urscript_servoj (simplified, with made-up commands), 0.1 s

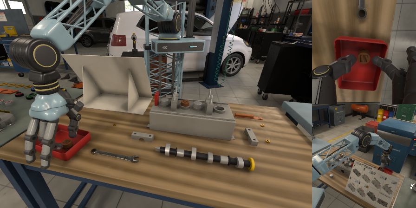R joints 37 69 0 54 -1 57 -10, 767 -545 48, 0 -1 -100, 89 -45 0, 36, tips 0 -30 176, 30 103 173, 0 29 178, -30 98 174. Torso joints 578. Base. Camera 1221 -312 394, -87 16 -47, 18 98 0
servoj([0.6543, 1.1985, 0.0030, 0.9478, -0.0155, 0.9904, -0.1732])
rq_move(195)
set_thumb([0.000, -0.030, 0.176])
set_index([0.030, 0.103, 0.173])
set_middle([0.000, 0.029, 0.178])
set_ring([-0.030, 0.098, 0.174])
set_torso([0.578])
set_base([0.000, 0.000, 0.0000])

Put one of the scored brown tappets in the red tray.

servoj([0.6537, 1.1675, 0.0023, 0.9559, -0.0149, 1.0161, -0.1734])
rq_move(173)
set_thumb([0.000, -0.038, 0.175])
set_index([0.030, 0.116, 0.164])
set_middle([0.000, 0.036, 0.178])
set_ring([-0.030, 0.118, 0.162])
set_base([0.000, 0.000, 0.0001])
